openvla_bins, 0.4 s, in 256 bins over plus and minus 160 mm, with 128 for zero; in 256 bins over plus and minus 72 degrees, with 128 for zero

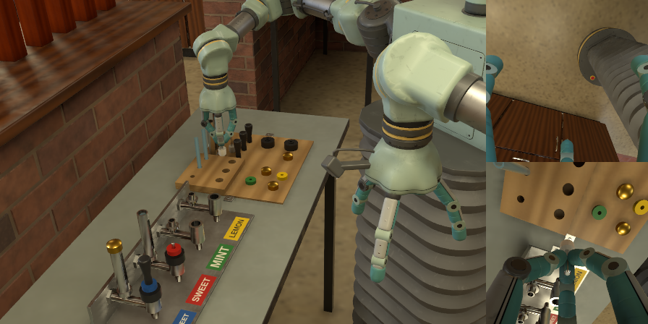R -56 -59 1474, 6 86 51, 88 19 -43, 2, tips 0 -9 146, 8 5 146, -8 4 146. L 210 99 781, 7 86 51, -50 -41 76, 142, tips 0 82 147, 71 -41 147, -71 -41 147. Base. Camera 849, -6 -86 -51

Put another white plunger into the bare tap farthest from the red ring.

120 165 64 128 128 128 0 128 128 128 128 128 128 128 128 128 128 128 128 128 128 128 255 128 128 128 128 128 128 128 128 128 128 128 128
